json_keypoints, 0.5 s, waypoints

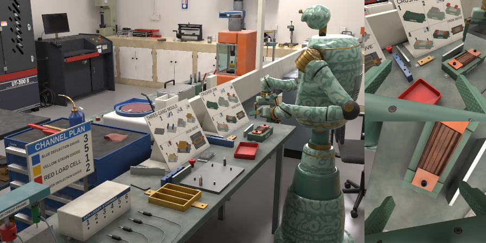R 353 -74 913, 1 0 -100, 79 61 1, 110. L 262 265 1014, 78 -51 -35, -61 -75 -27, 110. Base. Camera -482 2400 1669, 47 -83 -29, -87 -49 -1
{"right": {"points": [352.1, -74.7, 1032.7, 301.5, -113.7, 912.1, 404.5, -34.4, 913.3]}, "left": {"points": [168.2, 326.8, 1056.4, 222.7, 216.9, 996.5, 301.9, 313.8, 1031.8]}, "base": [0.0, 0.0, 0.000]}

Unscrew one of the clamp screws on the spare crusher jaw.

{"right": {"points": [350.9, -75.3, 1013.9, 313.8, -100.1, 893.7, 388.9, -50.5, 894.0]}, "left": {"points": [168.2, 326.7, 1056.4, 222.7, 216.8, 996.5, 301.8, 313.7, 1031.8]}, "base": [0.1, 0.0, 0.000]}
